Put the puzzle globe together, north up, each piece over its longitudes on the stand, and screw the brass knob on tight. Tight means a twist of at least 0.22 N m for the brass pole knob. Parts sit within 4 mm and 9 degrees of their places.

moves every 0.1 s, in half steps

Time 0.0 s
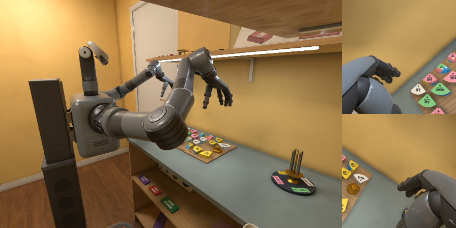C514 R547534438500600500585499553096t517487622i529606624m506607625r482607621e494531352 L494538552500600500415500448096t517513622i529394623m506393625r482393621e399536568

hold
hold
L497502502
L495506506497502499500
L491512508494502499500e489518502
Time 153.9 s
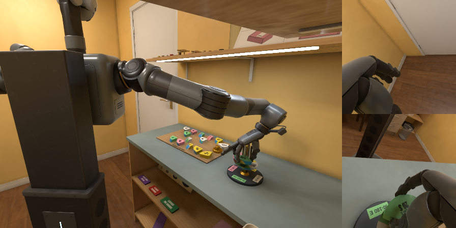C514 R582593420506600498402507518071t516532623i527587625m506653601r484587621e529521380 L307518512501600500494500400096t517513622i529394623m506393625r482393621e285512411

R497506499500508500500
R497502499500508500500
R500500500
R500500500500502500500t501500500i500501500r500501501
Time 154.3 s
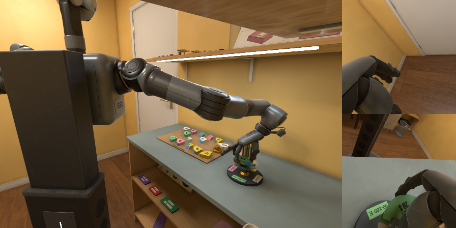C514 R581594420506600498403507523071t516532623i527587625m506653601r484587621e529522380 L307518512501600500494500400096t517513622i529394623m506393625r482393621e285512411

Rt502500500
Rt503501500i500500499
Rt504504499
Rt504507497i500497499
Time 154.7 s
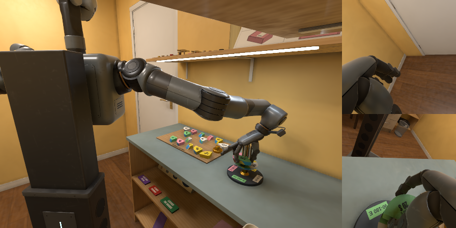C514 R581594420506600498403506523073t518531624i527589624m506653601r484588621e529522380 L307518512501600500494500400096t517513622i529394623m506393625r482393621e285512411

R500500500t502508497i500496500
R499498498
R499498498
hold
hold
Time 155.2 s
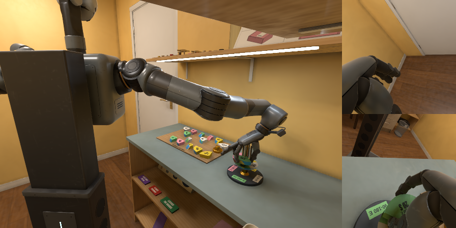C514 R582594420506600498403506523072t519532623i527589624m506653601r484588621e529522380 L307518512501600500494500400096t517513622i529394623m506393625r482393621e285512411

Rt498488500i501507500r499511500
Rt497482499i501509500r499515498
Rt497482498i501511499r498516497
Rt499494500i501506500r499509498
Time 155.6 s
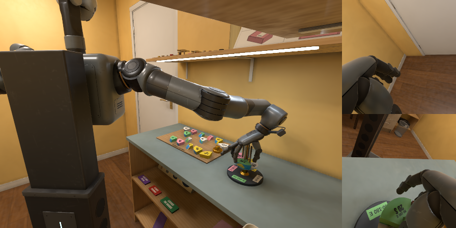C514 R581593420506600498403507523093t516516621i528599624m506653601r482604620e529522380 L307518512501600500494500400096t517513622i529394623m506393625r482393621e285512411

Rt500503501i500500501r500499501
Rt501506502i500497501r501494502
hold
Rr500496500
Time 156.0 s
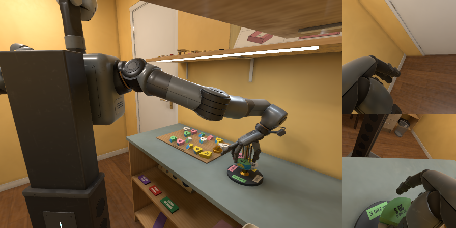C514 R581593420506600498403507523087t517521623i528597625m506653601r483599621e529522380 L307518512501600500494500400096t517513622i529394623m506393625r482393621e285512411

Rr500498500
hold
hold
R500490500
R500476500
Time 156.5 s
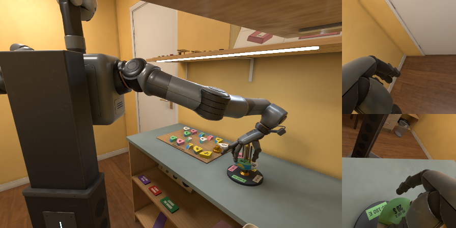C514 R581592420506600498403507523087t517521624i528597625m506653601r483598621e529522379 L307518512501600500494500400096t517513622i529394623m506393625r482393621e285512411

R500456500
R500440500
R497428502500504500500
R495424506500510500500
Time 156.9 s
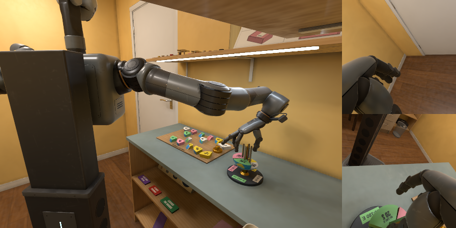C514 R581578421507600498404507525087t517521623i528597625m506653601r483598621e528517376 L307518512501600500494500400096t517513622i529394623m506393625r482393621e285512411

R485434517498522501500
R477454530498538501500e489486476
R467476544500558500500
R458490556500572500500e465532463
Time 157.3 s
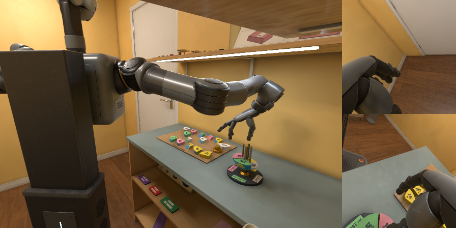C514 R575569428505600494418508557087t517521623i528597625m506653601r483598621e525515370 L307518512501600500494500400096t517513622i529394623m506393625r482393621e285512411

R453496562499578503500e453562467
R451500563501582502500e444580475
R452508565501584502500e437584483
R452516565501584502500e441566485
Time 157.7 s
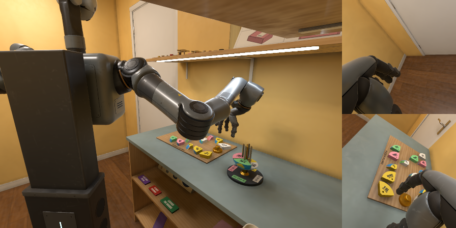C514 R565570442500600493467507594087t517521623i528597625m506653601r483598621e513530364 L307518512501600500494500400096t517513622i529394623m506393625r482393621e285512411

R453536562500582500500e444546483
R453560559500580500500e444542485
R454584561501580502500e443552498
R454600561503580501500e438570516
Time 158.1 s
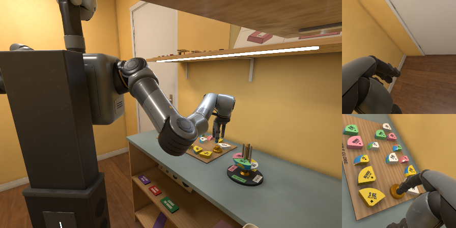C514 R554584455495600494528507596087t517521623i528597625m506653601r483598621e501541362 L307518512501600500494500400096t517513622i529394623m506393625r482393621e285512411

R456598557502572499500e435578533
R461586549502560499500
R471564535500542500500
R480542521500526500500
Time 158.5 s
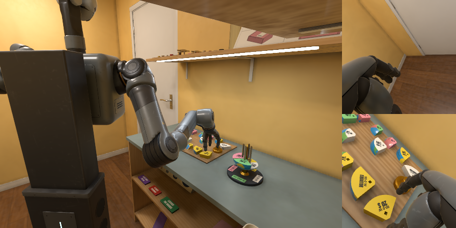C514 R547600465493600498564506577087t517521623i528597625m506653601r483598621e489556370 L307518513501600500494500400096t517513622i529394623m506393625r482393621e285512411

R491522508500512500500
R498508501500504500500
hold
R500500500
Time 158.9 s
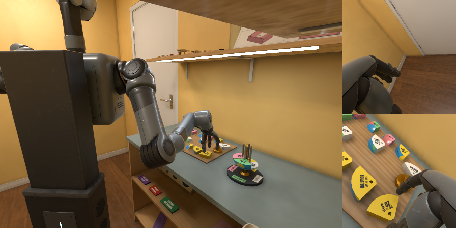C514 R546602465493600498567506574087t517521623i528597625m506653601r483598621e486558372 L307518512501600500494500400096t517513622i529394623m506393625r482393621e285512411

R498502501
R497506507
R495514513
R491524518
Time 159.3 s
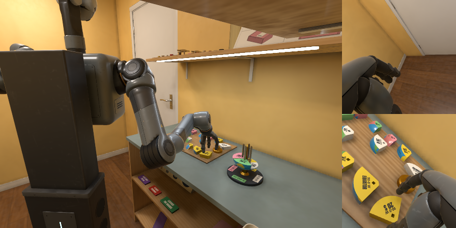C514 R545604467493600498567506574087t517521623i528597625m506653601r483598621e486559373 L307518512501600500494500400096t517513622i529394623m506393625r482393621e285512411

R489534522
R494534516
R497530507
R500522500
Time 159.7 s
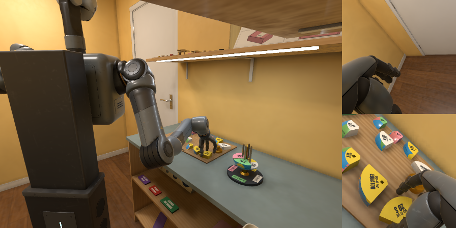C514 R544611470493600498566506575087t517521623i528597625m506654600r483598621e485561376 L307518512501600500494500400096t517513622i529394623m506393625r482393621e285512411

R499516498m500499501
Rm500497504
Rm500495507
Rm500493509
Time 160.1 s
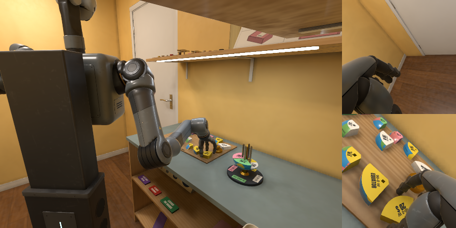C514 R544611470495600499566504575088t517521623i528597625m506655599r483598621e484562376 L307518512501600500494500400096t517513622i529394623m506393625r482393621e285512411

Rm500490511
R502510499m500494507
Rm500498502
R501512497m500502497
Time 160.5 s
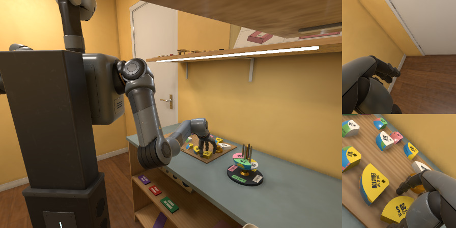C514 R544612470495600500566504575087t517521623i528597625m506653601r483598621e484562376 L307518512501600500494500400096t517513622i529394623m506393625r482393621e285512411

R502512499m500505493
R502510499m500504494
Rm500501498
Rm500496504
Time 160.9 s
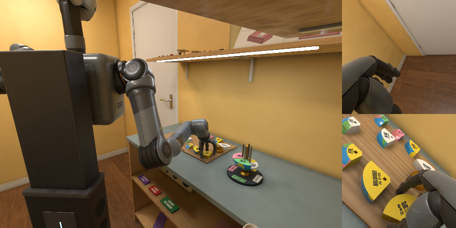C514 R544613470494600499566505575090t517521623i528597625m506658594r483598621e484562376 L307518512501600500494500400096t517513622i529394623m506393625r482393621e285512411

R500502500m500491511
R500502500m500489513
Rm500491511
Rm500491511
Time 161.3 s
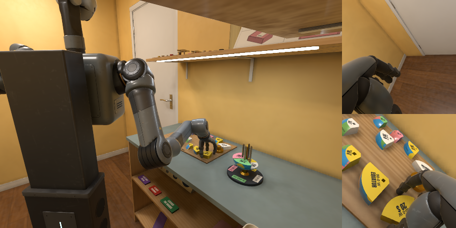C514 R544613470495600499567504575088t517521623i528597625m506655598r483598621e484562376 L307518512501600500494500400096t517513622i529394623m506393625r482393621e285512411

hold
Rt500511500i499492500r501490500
Rm500490511
Ri499493500m500489512
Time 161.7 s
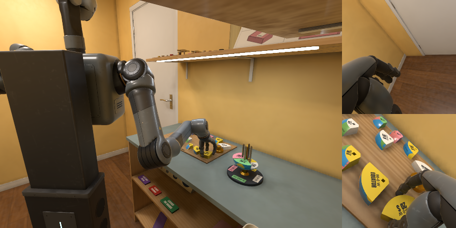C514 R544612470495600500567504575076t517530624i527590625m506655600r484589621e484562376 L307518512501600500494500400096t517513622i529394623m506393625r482393621e285512411

Rm500487513
Rt500503500i500496500r500498500
Rt500505499i499494500r500498500
Rt500507499i499493500r500497500
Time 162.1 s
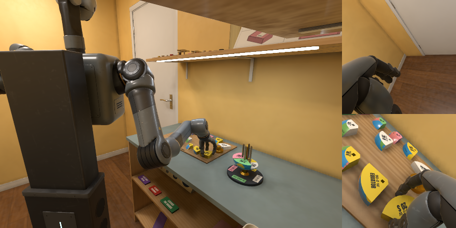C514 R544612470496600500567503575073t516531624i527588624m506653602r484588621e483562376 L307518512501600500494500400096t517513622i529394623m506393625r482393621e285512411

Rt501508498i499492500
Rt501509498m500490510
Rt502510497i499493501m500491509
hold
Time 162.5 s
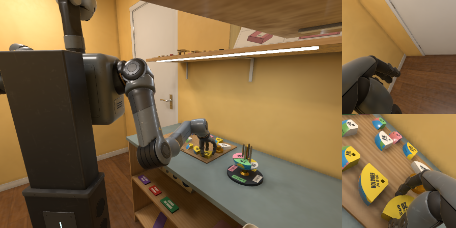C514 R544612470496600500567503574072t517532624i527587625m506653602r484587621e483562376 L307518512501600500494500400096t517513622i529394623m506393625r482393621e285512411

hold
R499504498
R499496498
R501480497495500506500t500499500i500500499m500501499r500501500
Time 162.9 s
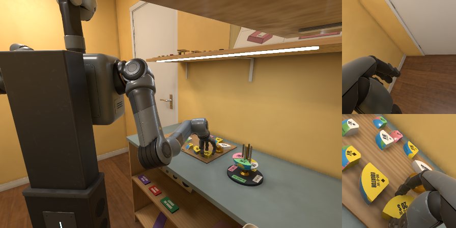C514 R544611470494600499567505574068t517532623i527588625m506645609r484587621e484562376 L307518512501600500494500400096t517513622i529394623m506393625r482393621e285512411

R505454497497504502500i500499499
R514432488498510501500r500501500
R524416479498518501500t500504499i500497499
R539402468499526498500t501508497i500496500
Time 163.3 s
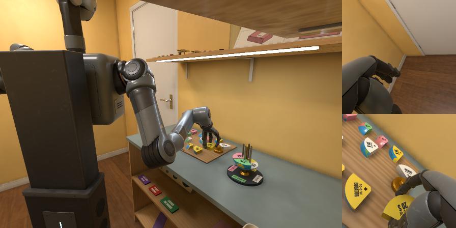C514 R548595467493600498574506567073t516531623i527588624m506653601r484588621e487560375 L307518512501600500494500400096t517513622i529394623m506393625r482393621e285512411

R553392461499534498500
R560396454497540499500t501508497i499495501
R567408446497544499500
R579432438497552499500
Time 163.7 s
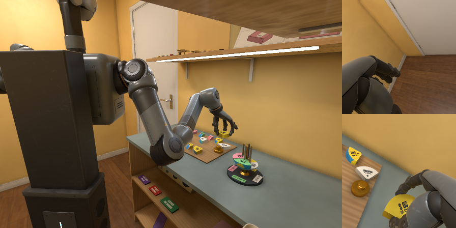C514 R562574456494600500591506540071t517534622i527589624m506653601r484589621e493559377 L307518512501600500494500400096t517513622i529394623m506393625r482393621e285512411

R588456430496560498500e537494518
R593480426496562498500e534494518
R590496430496560498500e529494521
R572506446498548497500e524496520
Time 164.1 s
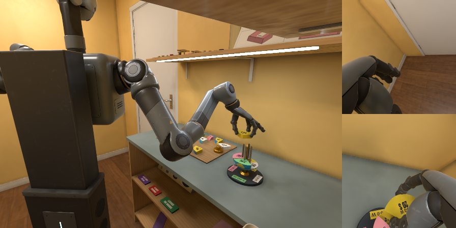C514 R581570441494600500600506496071t517534622i527589624m506653601r484589621e501558382 L307517512501600500494500400096t517513622i529394623m506393625r482393621e285512411

R549510462498534497500
R526510477497518499500
R509506492
hold
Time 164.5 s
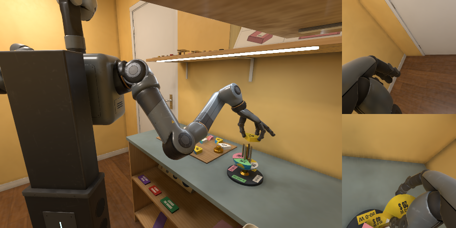C514 R586571437494600500599506485071t517534622i527589624m506653601r484589621e503558384 L307518512501600500494500400096t517513622i529394623m506393625r482393621e285512411

R500502500
hold
hold
R500504500499500498500
R498510501496500498500
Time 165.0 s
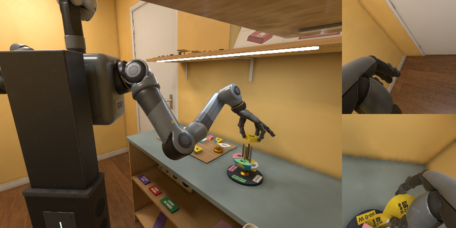C514 R586572437495600499599505485071t517534622i527589624m506653601r484589621e503558384 L307518512501600500494500400096t517513622i529394623m506393625r482393621e285512411

R498514501495500496500
R498516501495498496500
R500514500
R500512500
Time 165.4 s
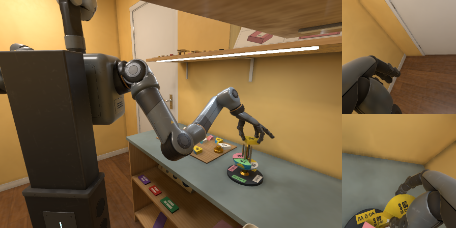C514 R586575437497600496599503485071t517534622i527589624m506653601r484589621e502558383 L307518512501600500494500400096t517513622i529394623m506393625r482393621e285512411

R500516500500502500500
R500524500500504500500
R500538500500508500500
R503552501500512500500
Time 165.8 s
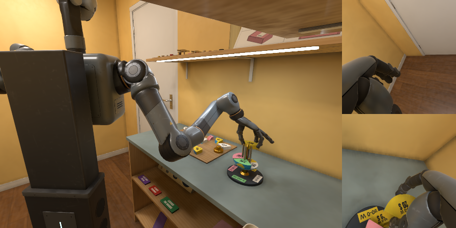C514 R586582437497600496598503481071t517534622i527589624m506653601r484589621e500560384 L307518512501600500494500400096t517513622i529394623m506393625r482393621e285512411

R503556501500512500500
R501552502500510500500
R501540502500506500500t500498502i500497500r500498500e494504502
R500528500t501496503i500496501r500496500
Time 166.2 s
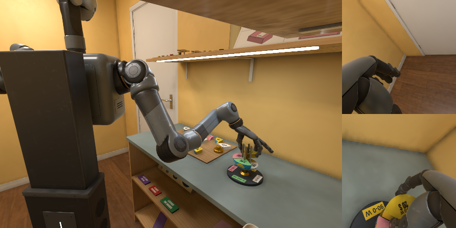C514 R587592437496600496597503475073t516532623i527589624m506653601r484589621e498562386 L307518512501600500494500400096t517513622i529394623m506393625r482393621e285512411

R499516498502494499500t502496504i499494501r500495500
R496508498500488500500i499494501r501494500
R494506499500484500500t502501500
R494508499500484500500t500500499i500495499r500497500
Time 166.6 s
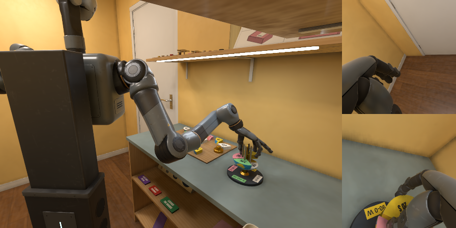C514 R587593437497600497599502484074t519530626i527587625m506653601r484585621e497561384 L307518512501600500494500400096t517513622i529394623m506393625r482393621e285512411

R494508499498488501500t497490499i500496499r500499500
Rt493486498i500497499r500502500
R497506499t491486498i500497499r500504500
R497506499500500500500t492491498r500505499
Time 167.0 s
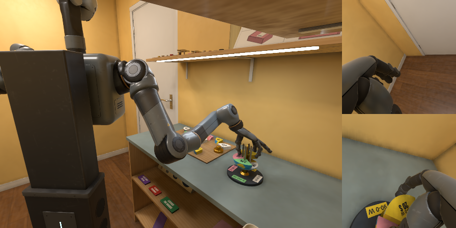C514 R586594437497600496599503488085t512519623i527587624m506653601r484588621e496561382 L307518512501600500494500400096t517513622i529394623m506393625r482393621e285512411

Rt496499498i500498500r500505499
Rt501499499i500498502r500502500
R500500500t506497500i500496502r500499500
Rt510496500r500495501
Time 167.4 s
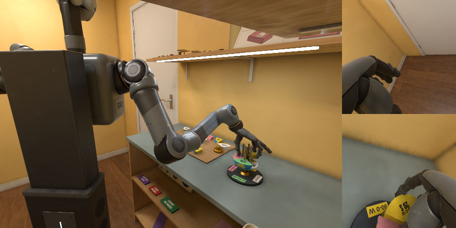C514 R586594437497600496599503488087t513516622i527587625m506653601r483591621e496561382 L307518512501600500494500400096t517513622i529394623m506393625r482393621e285512411

R500498500t511498500i500497501r501492501
Rt504501499i500498500r501491501
Rt498502499i500499499r501492501
Rt495502499i500501498r500495500
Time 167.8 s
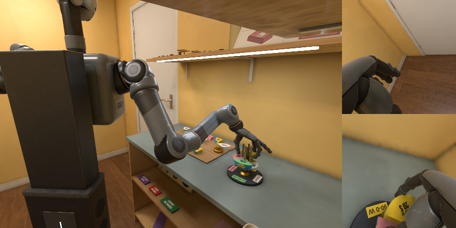C514 R586594437497600496599503488087t518517622i527587625m506653601r484583622e496561382 L307518512501600500494500400096t517513622i529394623m506393625r482393621e285512411

R496500498500496500500t496501499i500503498r500500499
R495500496500494500500t497501500r500505498
Rr499509498
Ri500498501r499511498
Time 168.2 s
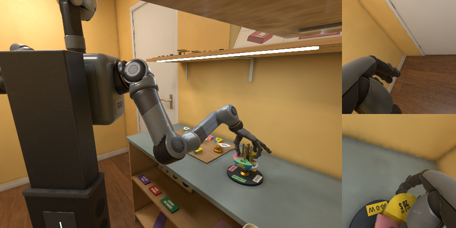C514 R586594436497600496599503490088t515518621i528590623m506653601r484589620e495560381 L307518512501600500494500400096t517513622i529394623m506393625r482393621e285512411

Ri499494502r499507499
Ri499493502r500499501
Ri499492502r501495502
Ri499491501r501494501
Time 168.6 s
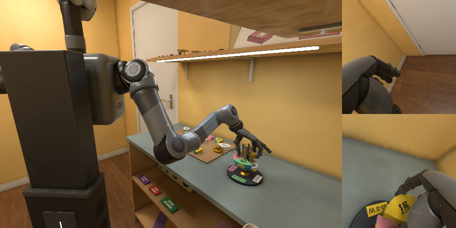C514 R586594437497600496600503490086t515518621i527588626m506653601r484590621e496560381 L307518512501600500494500400096t517513622i529394623m506393625r482393621e285512411

R497500499t501498501i500501501r499507501
Rt502502502i501507500
Rt502503502i501512499
Rt502505501i502516496
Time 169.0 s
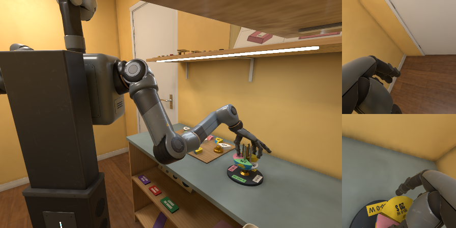C514 R586594436497600496599503490090t516519623i528597625m506653601r483598621e495560381 L307518512501600500494500400096t517513622i529394623m506393625r482393621e285512411

Rt502505501i501507498
Rt502507501i500498500
Rt501509501i499494502
Rt500507501i499495501
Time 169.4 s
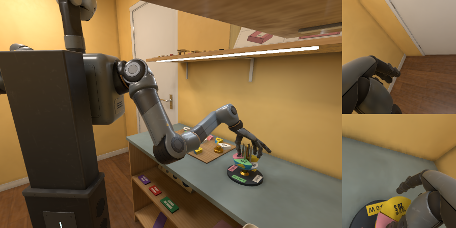C514 R586593436497600496599503490085t517524625i528598625m506653601r483598621e496560381 L307518512501600500494500400096t517513622i529394623m506393625r482393621e285512411

Rt499502501
Rt498496500
Rt497491498
R502506499500500500500t497487497
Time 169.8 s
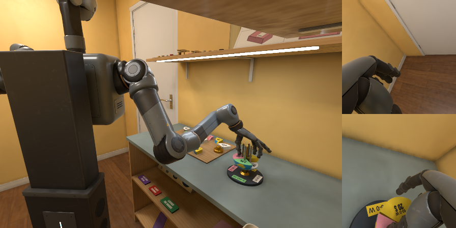C514 R586594437497600496599503490088t516520624i528596625m506653601r483598621e496560381 L307518512501600500494500400096t517513622i529394623m506393625r482393621e285512411

Rt499492496
R499498498
R500488500t502499498
R500474500t502504501
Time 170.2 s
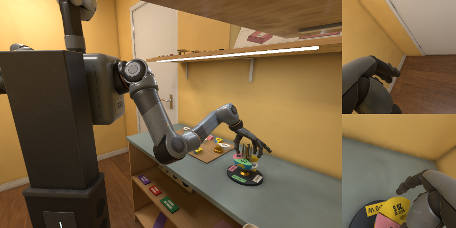C514 R586592436497600496599503490094t516514621i528596625m506653601r483598621e496560381 L307518512501600500494500400096t517513622i529394623m506393625r482393621e285512411

R500456500t501506502
R500438500t501506502
R500422500t500504501
R500416500e530484501
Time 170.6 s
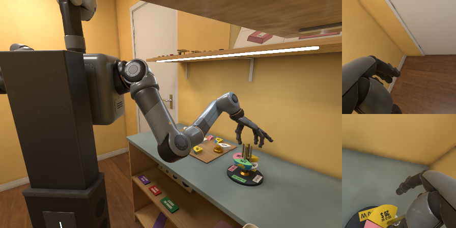C514 R586578436497600497599503490088t517521623i528596625m506653601r483598621e499559381 L307518512501600500494500400096t517513622i529394623m506393625r482393621e285512411

R500422500e533482502
R500434500
R501452502
R500472500
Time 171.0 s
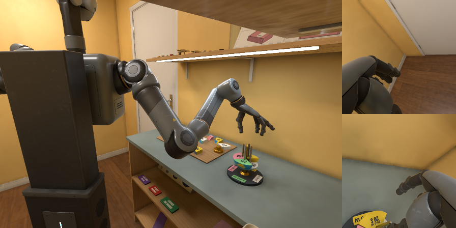C514 R586565436497600497599503490087t517521623i528596625m506653601r483598621e505556382 L307518512501600500494500400096t517513622i529394623m506393625r482393621e285512411

R500486500
hold
hold
hold
B506500500
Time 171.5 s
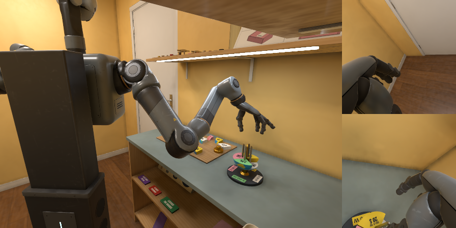C514 R586564436497600496599503490087t517521623i528596625m506653601r483598621e505555383 L307518512501600500494500400096t517513622i529394623m506393625r482393621e285512411

B520500500
B535500500
B543500500
B542500500
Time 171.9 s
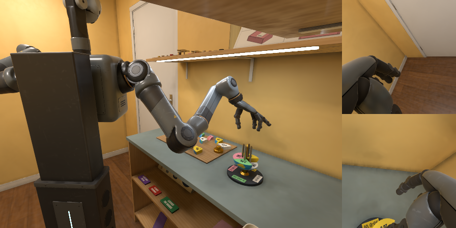C514 R587564449497600497599503490087t517521623i528596625m506653601r483598621e506555395 L308517525501600501494501400096t517513622i529394623m506393625r482393621e286512424

B533500500
B516500500
hold
hold
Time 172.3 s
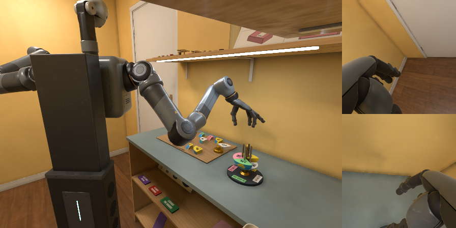C514 R587564459497600496599503490087t517521623i528596625m506653601r483598621e507555405 L309518536501600500494500400096t517513622i529394623m506393625r482393621e286512433

hold
hold
hold
hold
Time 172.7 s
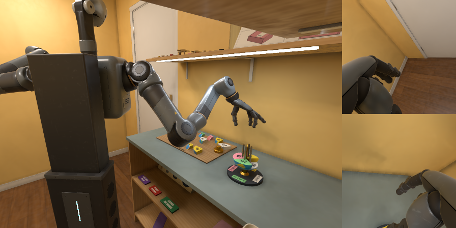C514 R587564458497600496599503490087t517521623i528596625m506653601r483598621e507555404 L309518535501600500494500400096t517513622i529394623m506393625r482393621e287512433

hold
hold
hold
R494500516500492500500
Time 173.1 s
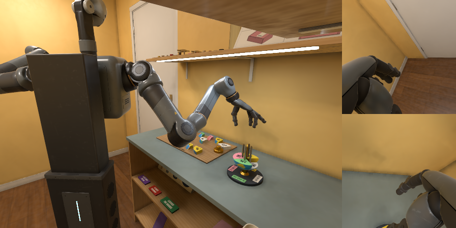C514 R587564457497600497599503490087t517521623i528596625m506653601r483598621e507555404 L309517534501600500494500400096t517513622i529394623m506393625r482393621e287512433

R486500536500482500500
R474500561501470502500
R464500585501456502500
R454502607503444501500
